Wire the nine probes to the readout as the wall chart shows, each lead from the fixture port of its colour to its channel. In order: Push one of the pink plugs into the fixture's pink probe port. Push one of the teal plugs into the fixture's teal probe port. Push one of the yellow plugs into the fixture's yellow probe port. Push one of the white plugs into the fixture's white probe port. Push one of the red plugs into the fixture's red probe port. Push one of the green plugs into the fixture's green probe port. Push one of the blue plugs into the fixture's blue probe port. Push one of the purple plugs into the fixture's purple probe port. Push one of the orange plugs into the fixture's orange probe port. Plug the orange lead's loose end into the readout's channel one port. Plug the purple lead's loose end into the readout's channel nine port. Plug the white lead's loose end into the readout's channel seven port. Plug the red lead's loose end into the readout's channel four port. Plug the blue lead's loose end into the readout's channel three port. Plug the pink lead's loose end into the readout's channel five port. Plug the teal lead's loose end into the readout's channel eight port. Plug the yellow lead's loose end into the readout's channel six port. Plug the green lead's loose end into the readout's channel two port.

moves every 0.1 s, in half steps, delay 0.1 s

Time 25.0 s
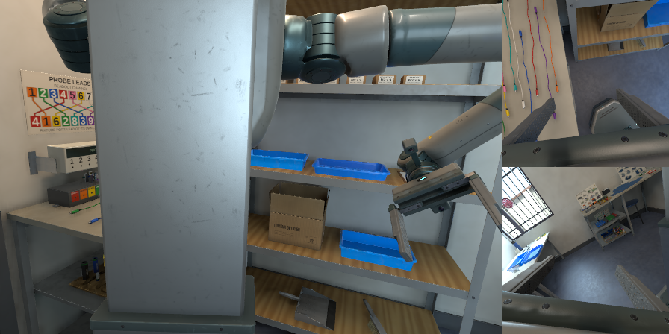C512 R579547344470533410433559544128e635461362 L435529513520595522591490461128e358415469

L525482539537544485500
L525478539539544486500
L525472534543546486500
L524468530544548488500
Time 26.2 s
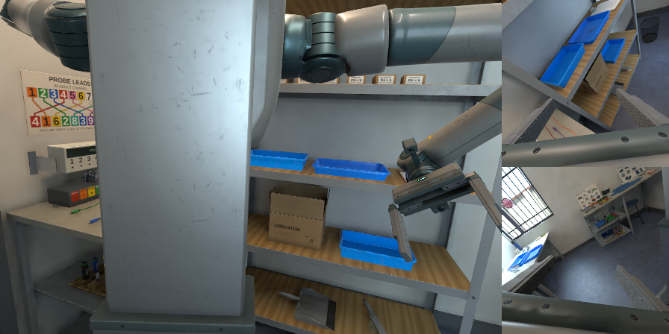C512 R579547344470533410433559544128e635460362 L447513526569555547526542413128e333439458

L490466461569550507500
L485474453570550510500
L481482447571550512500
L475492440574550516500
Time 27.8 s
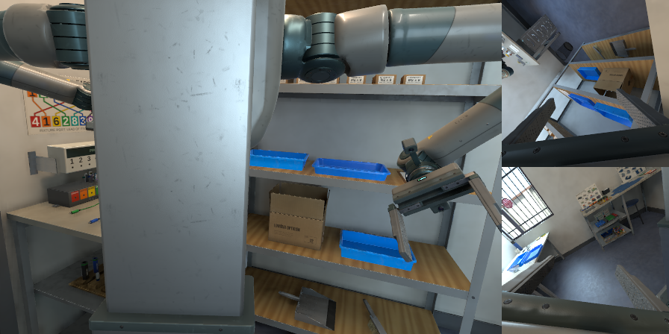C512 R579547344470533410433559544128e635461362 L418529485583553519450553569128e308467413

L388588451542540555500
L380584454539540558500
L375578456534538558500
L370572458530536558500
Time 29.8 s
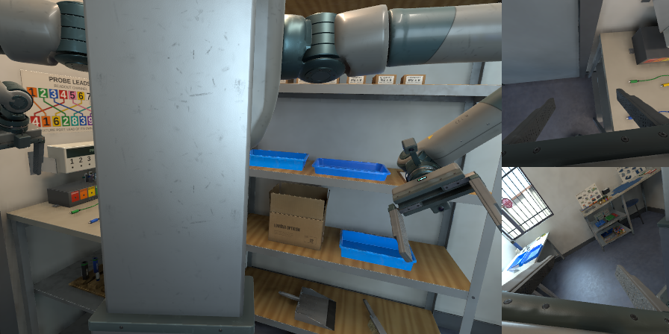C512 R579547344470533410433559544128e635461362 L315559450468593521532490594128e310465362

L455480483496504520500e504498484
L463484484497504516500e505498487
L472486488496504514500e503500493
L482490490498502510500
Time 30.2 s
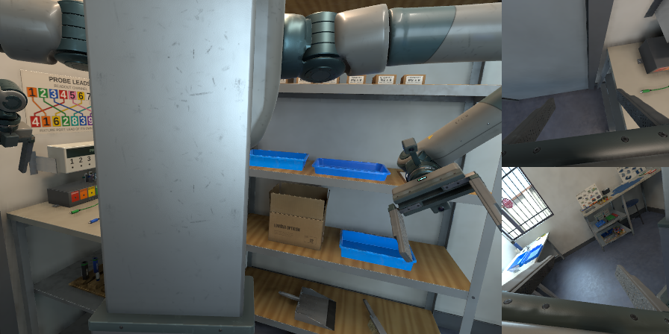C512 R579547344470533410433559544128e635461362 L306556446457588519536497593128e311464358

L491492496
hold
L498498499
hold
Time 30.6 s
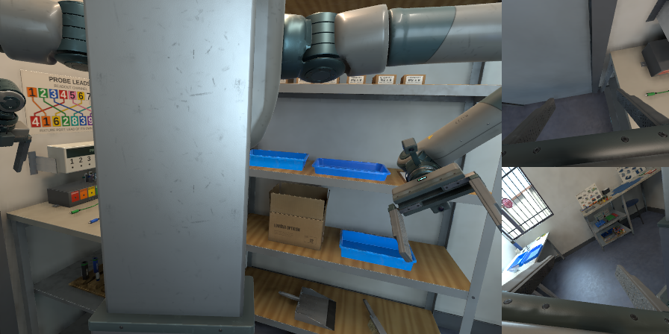C512 R579547344470533410433559544128e635461362 L303554445454587519537500593128e311464357

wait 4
L502498501
hold
hold
hold
B502499500
B507496501
L502500501 B515492501
B524488502
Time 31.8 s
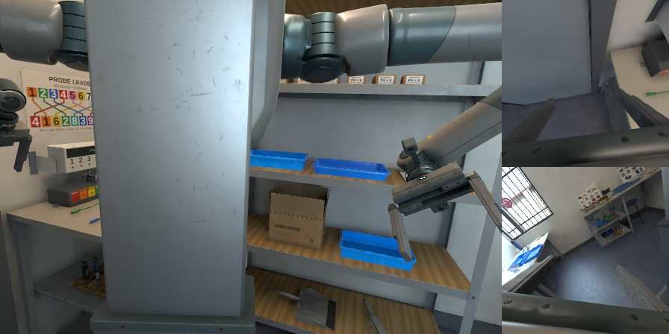C512 R580547344471533410433559544128e636461364 L304554446454587519537500593128e312464359

B533484502
B540480503
B546476504
B551474504
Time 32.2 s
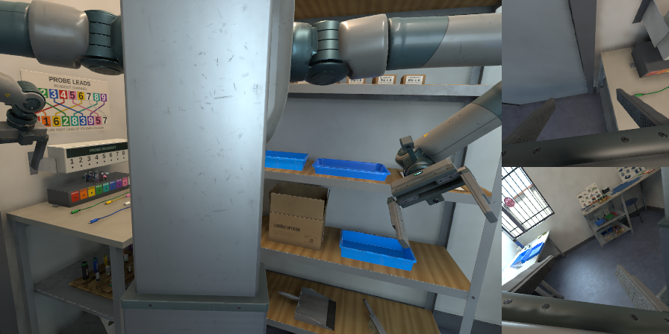C512 R586547359471533410433559544128e643461378 L310554458454587519537500593128e319464371

B555472504
B559471505
B561470505
B562469505
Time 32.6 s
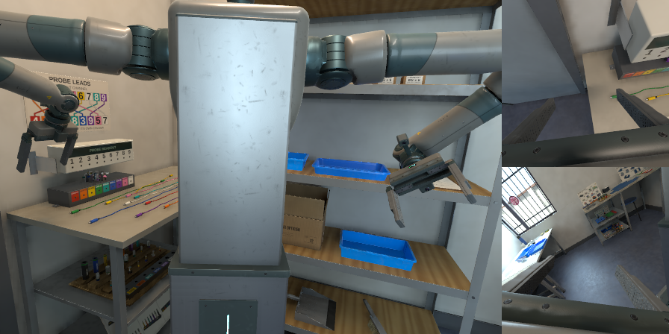C512 R599547384472533410432559543128e654461404 L321554480453587518535500594128e331464393

B561469505
B559470505
B556472504
B552474504
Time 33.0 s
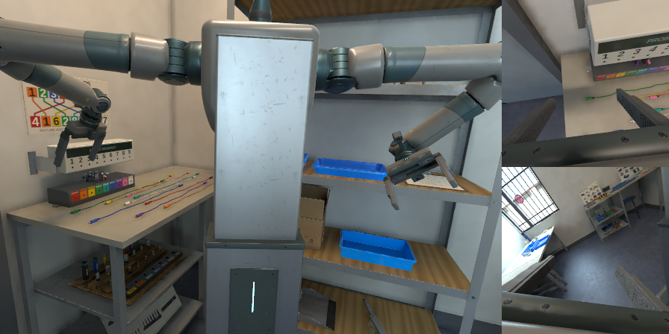C512 R612547414474533409431559542128e667461434 L333554505453587517534500594128e343464417

B547477504
B541480504
B534483503
B525487502
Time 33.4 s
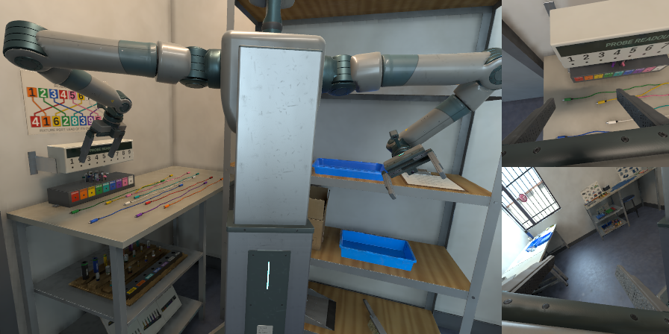C512 R622547437475533409431559541128e676461457 L341554525453587516533500594128e353464437

B517491501
B509496500
hold
hold
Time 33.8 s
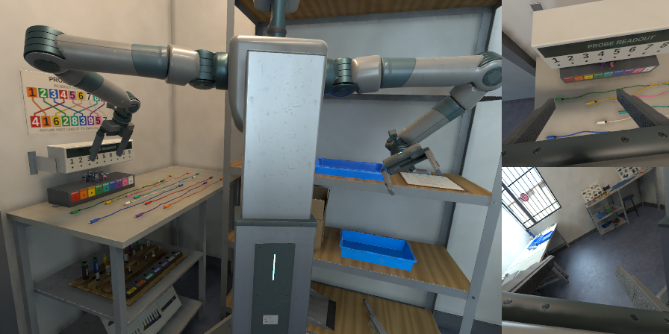C512 R625547445475533409430559541128e680460466 L345554532452586516532500595128e357464444

hold
hold
hold
L505508524500488500460
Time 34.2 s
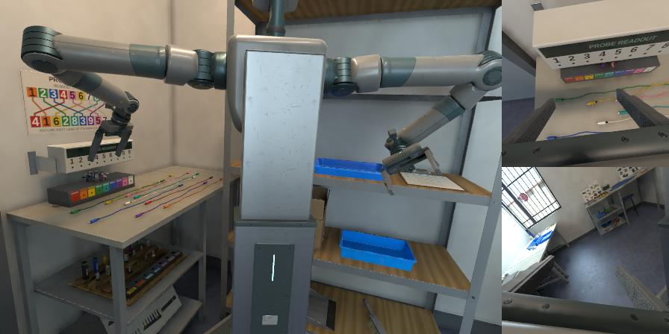C512 R625547444475533409431559541128e680461466 L344554531453587516532500595128e357464445

L508516542500476500460
L510526554500464500460
L510532550500460500460
L509534541500458500460
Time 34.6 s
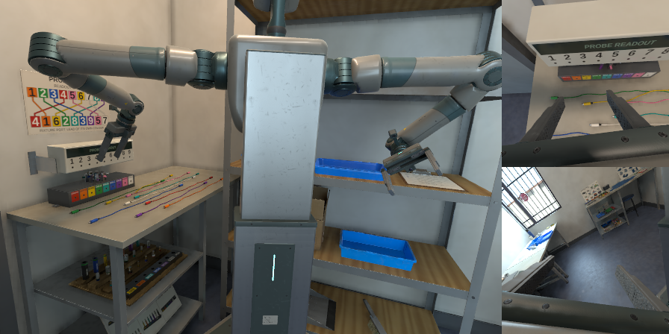C512 R625547445475533409431559541128e680461466 L345557537451587511521499598088e353466456

L508532534499456502463
L507530529499456502500
L508530527500456500500
L507530525500456500500
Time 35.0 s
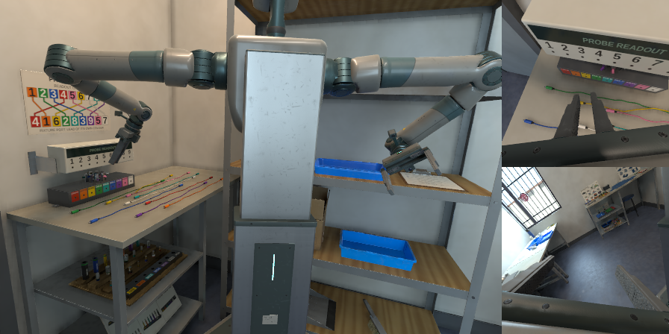C512 R625547445475533409431559541128e680461466 L347563544450586497494500600022e349469476

L508530523500456500500
L509530521500456500500
L510530522500456500500
L509530521500458500500
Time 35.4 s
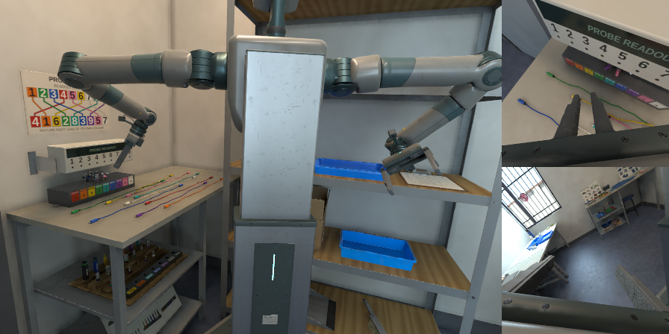C512 R625547445475533409431559541128e680461466 L348569549452586484467500595022e349472491

L509530521500458500500
L509532521500456500500e511510566
L510532522500456500500e514510569
L510532522502456501500
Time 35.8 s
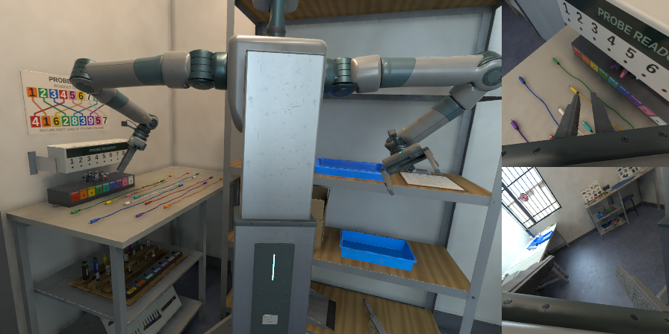C512 R625547445475533409431559541128e680461466 L349575553459586471443500582022e351474503

L510534522502458501500
L510536522502458501500
L510540522500458500500
L510544522500456500500
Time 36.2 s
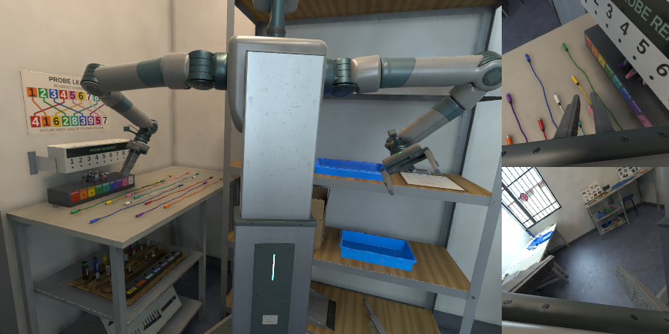C512 R625547445475533409431559541128e680461466 L351581557467586461423500564022e354477514

L511548524502456501500
L510556522502460501500
L509560519503466499500
L505544513503478499500
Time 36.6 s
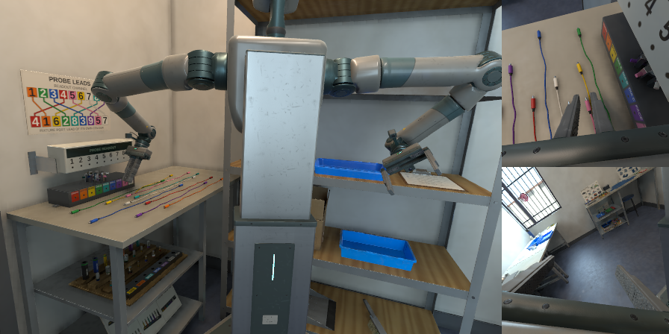C512 R625547445475533409431559541128e680461466 L353590561479586454409500541022e358482524

hold
hold
hold
L501498498500500500500
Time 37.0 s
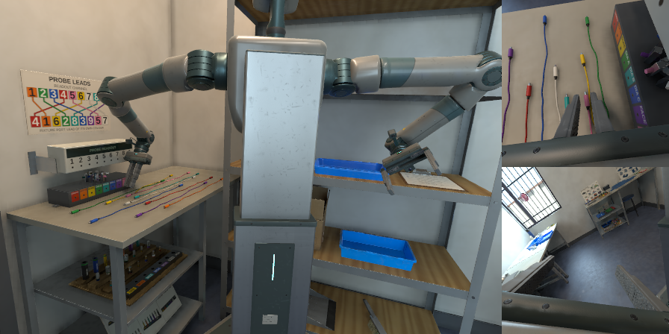C512 R625547445475533409431559541128e680461465 L353596563484587453405500532022e360486527

hold
hold
L501526498500498500497
L499550497500496500500
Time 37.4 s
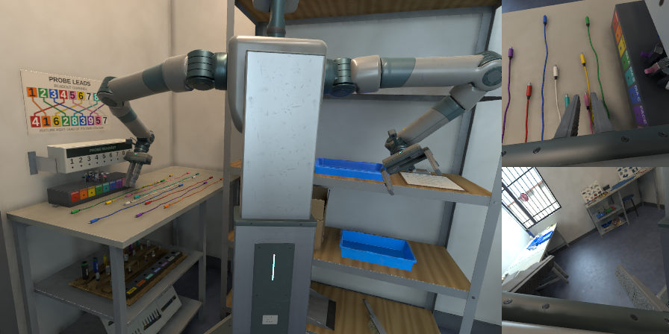C512 R625547445475533409431559541128e680461466 L354596563484587452405500532022e360486527

L499556497500496500500
L502544496
L518526494
L531510489
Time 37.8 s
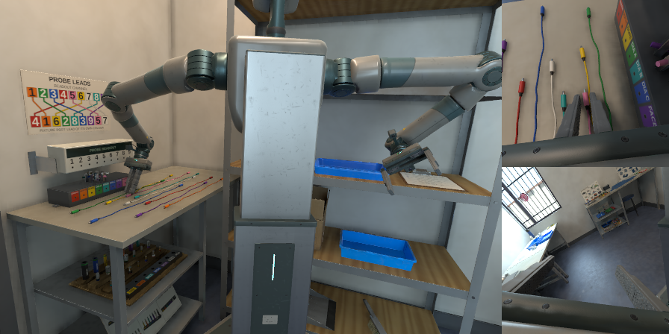C512 R625547445475533409431559541128e680461465 L353604563485586452405500530019e362491531

L528506490
L515506491
L504506495
hold
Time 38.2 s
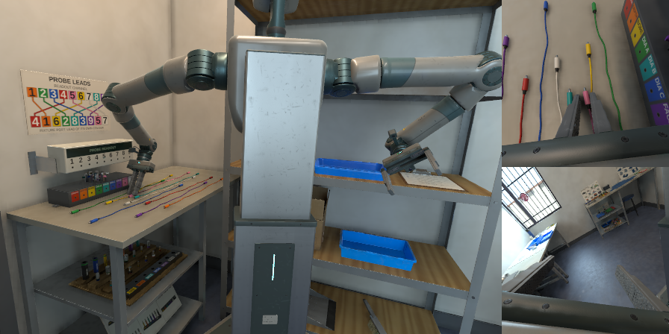C512 R625547445475533409431559541128e680461465 L358606562485586452405500530019e362492530

hold
hold
hold
L502506496501500498480
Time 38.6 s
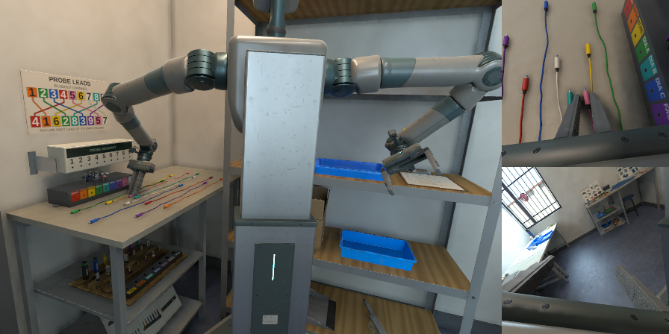C512 R625547445475533409431559541128e680461466 L358606562484586452405499530019e362492530

hold
hold
hold
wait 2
L501476498499510497500
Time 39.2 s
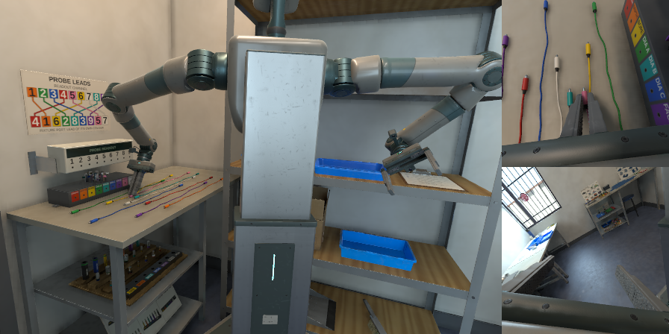C512 R625547445475533409431559541128e680461466 L358606562484587452405499530010e362492530

L498446499499522497500
L496426500499534497500e480452481
L499424502500540500500
L501430503500544500500
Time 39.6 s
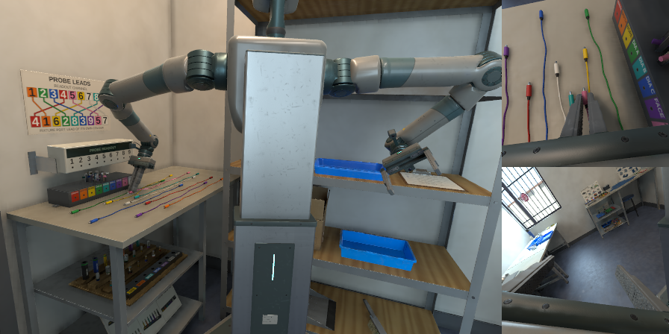C512 R625547445475533409431560541128e680461466 L357599562480587454409501541010e360487527

L502436505500544500500
L501442507498544499500
L505444509498546499500
L509448510500546500500
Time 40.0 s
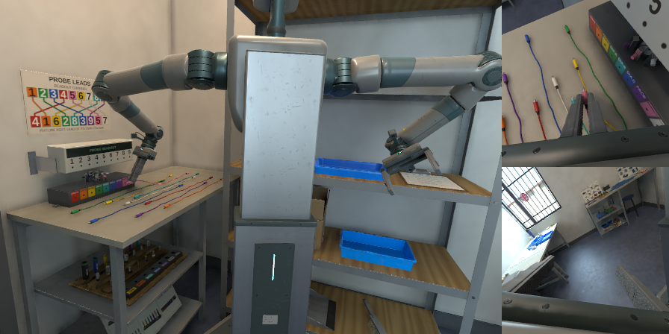C512 R625547445475533409431559541128e680461466 L358587563469587462423500564010e357480523

L512450514500546500500
L513458521500544500500
L511468531500544500500
L503486538500544500500
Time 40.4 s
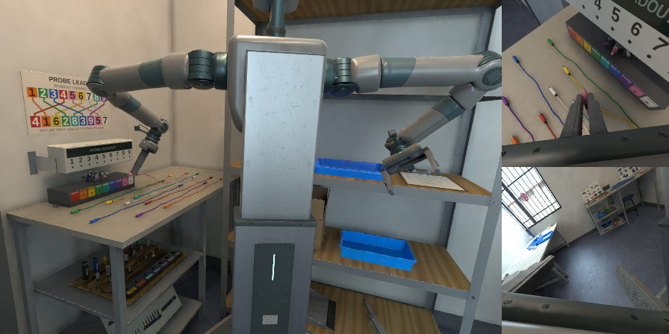C512 R625547445475533409431559541128e680461466 L359579566459587472444501583010e355477519

L494506545500546500500
L488522545500546500500
L482530542502546501500
L479532539502546501500
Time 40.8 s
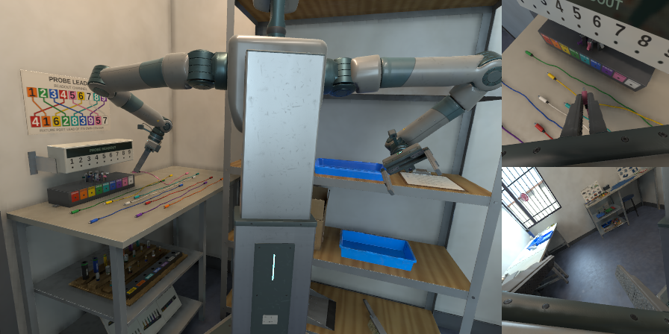C512 R625547445475533409431559541128e680461466 L359579574453587484469501595010e356477520

L476536536502546501500e500502500
L475538533503546499500
L473540532503546499500
L470544531501546498500
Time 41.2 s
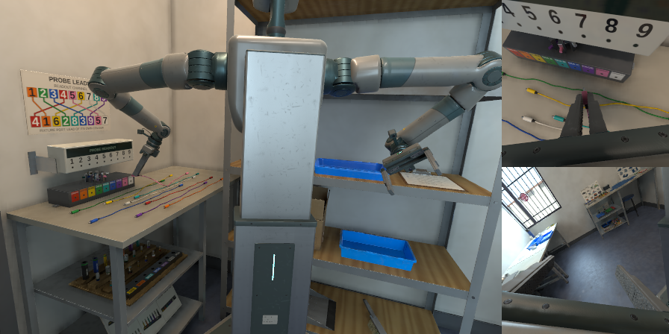C512 R625547445475533409431559541128e680461466 L355585581450587498497501600010e356478520

L464550528500546500500
L461554527502542501500
L459552524502534501500
L472538514503522499500
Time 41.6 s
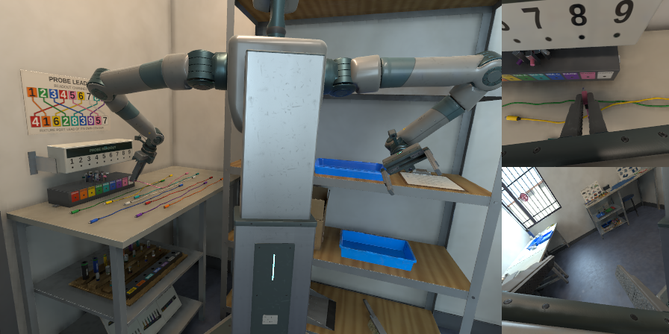C512 R625547445475533409431559541128e680461466 L349594586452587511524501597010e356480519

hold
hold
L499496497500500500500
hold
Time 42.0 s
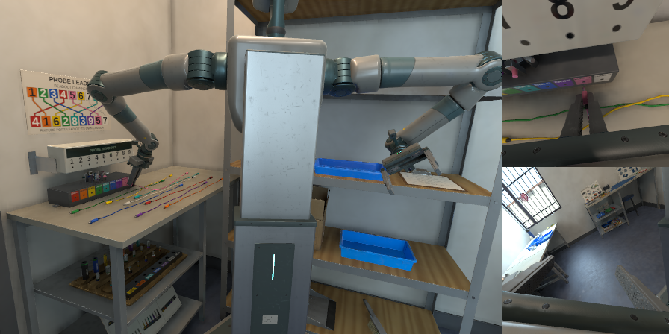C512 R625547445475533409431559541128e680461466 L345599588454587517534500594010e356482519

hold
L492494503
L485492509501500503500
L476492511
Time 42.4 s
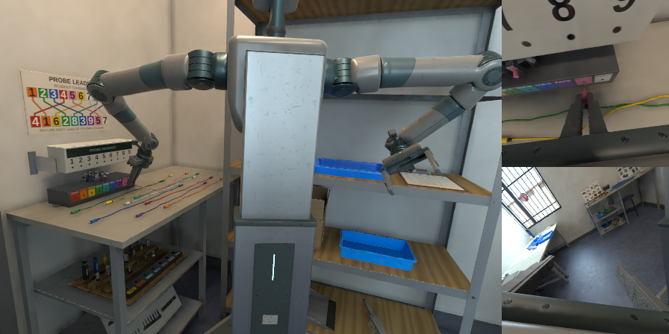C512 R625547445475533409431559541128e680461466 L345599588454587516534500594010e356482519

L474494511
L470496509
L467496512
L469496511
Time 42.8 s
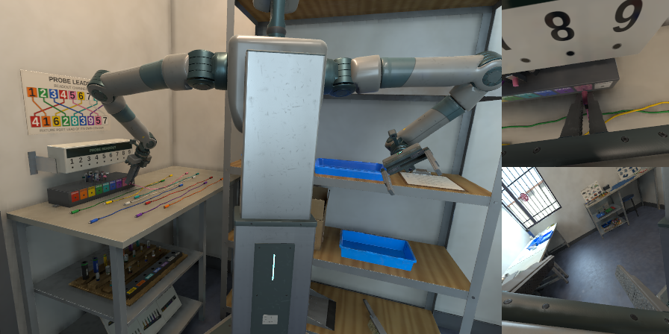C512 R625547445475533409431559541128e680461466 L342598590453587516534500594010e356481519

hold
hold
hold
L490498502
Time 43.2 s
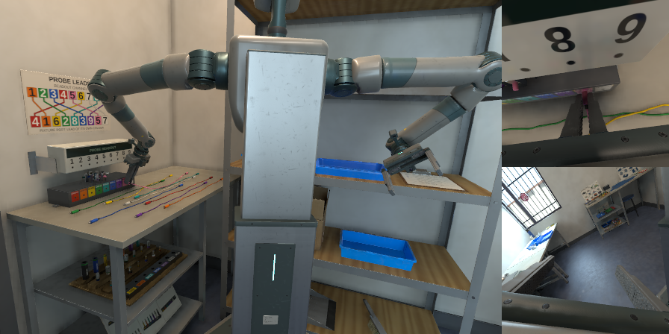C512 R625547445475533409430559541128e680461466 L340598590455588515534501594010e356481519

L501498498
L503498499
L503498499
hold
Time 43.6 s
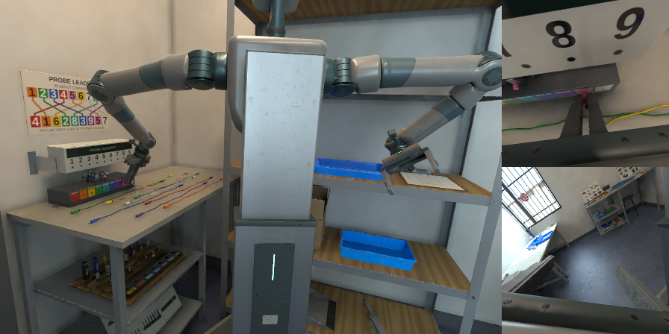C512 R625547445475533409431559541128e680461466 L340598590453587516533500594010e356482519

hold
L503498499500500500510
L503498499500500500509
hold
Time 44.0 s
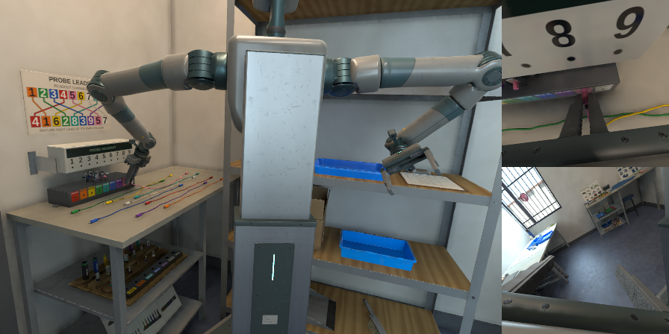C512 R625547445475533409431559541128e680461466 L340598590453587516533500594020e356482519

hold
L502494496
L511474494
L522452490500498500500
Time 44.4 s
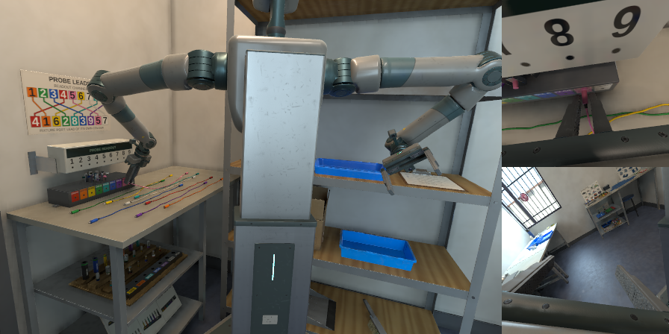C512 R625547445475533409431559541128e680461466 L341597590453587516533500594019e356482519

L529446482500486500500e494478489
L528454475500472500500e498480504
L527468472500464500500e503490512
L525480471500458500500e507498520
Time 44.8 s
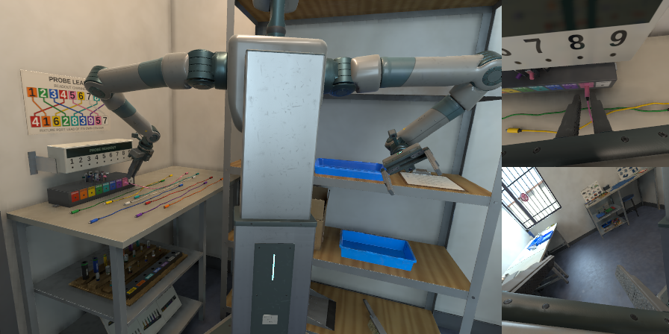C512 R625547445475533409431559541128e680460466 L346589587451587512524500597019e355478517

L522486468500456500500
L520492467500456500500
L518494467497456501500
L518496468497456501500
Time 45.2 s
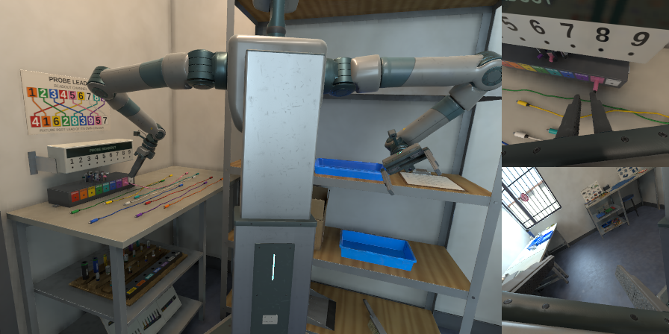C512 R625547445475533409431559541128e680461466 L349587583450587501501500600019e356478520

L519498469500456500500
L517500470500458500500
L517500470500458500500
L517502470500456500500
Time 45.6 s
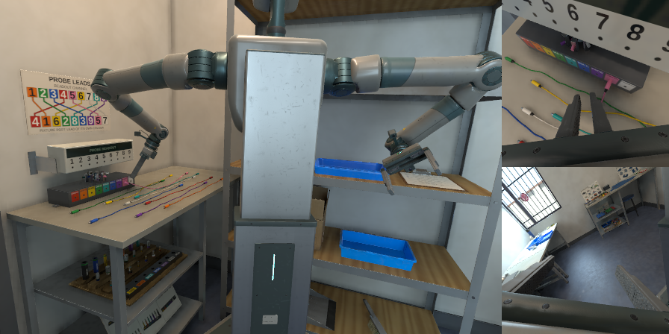C512 R625547445475533409431559541128e680460466 L353587577452586485471500596019e357479523

L519502471500456500500
L517504470500456500500
L517504470500458500500
L519504471500458500500
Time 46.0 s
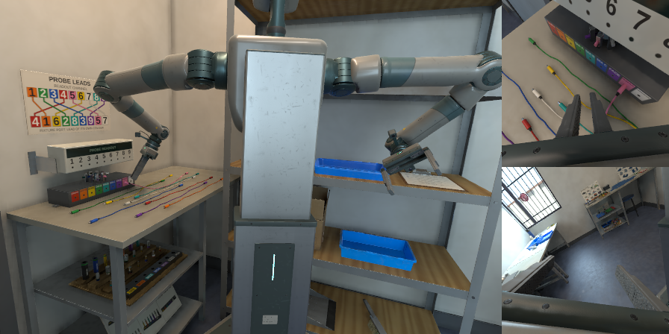C512 R625547445475533409431559541128e680460466 L356588572458586473446500584019e358481525

L519506471500456500500
L519508469500456500500
L519508469500456500500e503502508
L521510472500458500500
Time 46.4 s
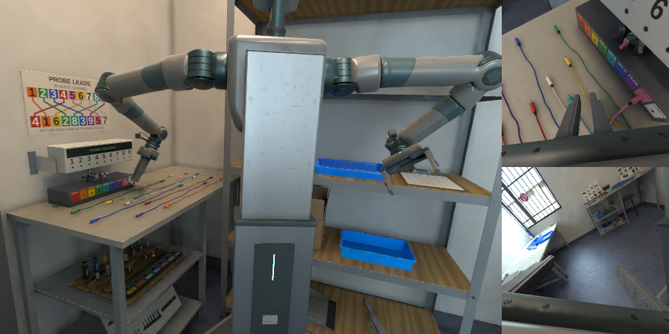C512 R625547445475533409431559541128e680460466 L359589568465586464428500570019e359482526

L521512472500458500500
L519516469500456500500
L520522467500458500500
L519528469500462500500
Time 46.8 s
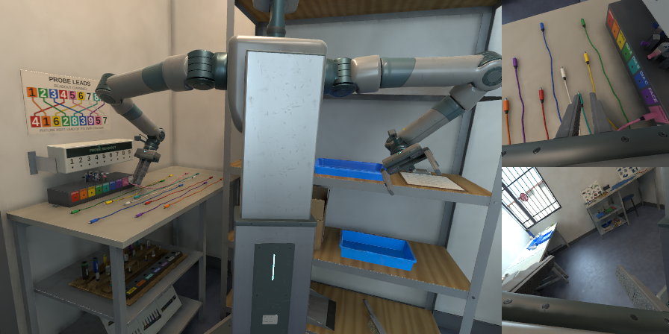C512 R625547445475533409431559541128e680461466 L362591563475586456412500548019e359483526

L514522478500476500500
hold
hold
hold
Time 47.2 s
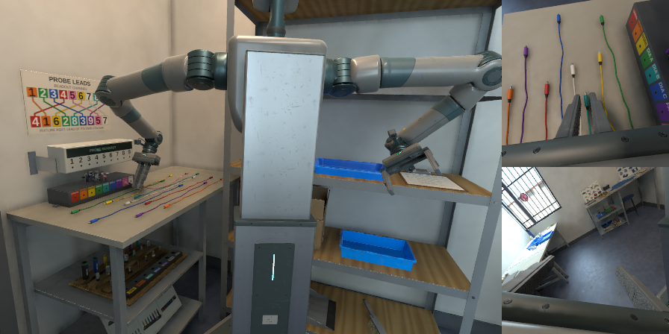C512 R625547445475533409431559541128e680461466 L365595559483586452405500533019e359485526

hold
hold
L499498497
L497498497
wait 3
L501526498501496498500
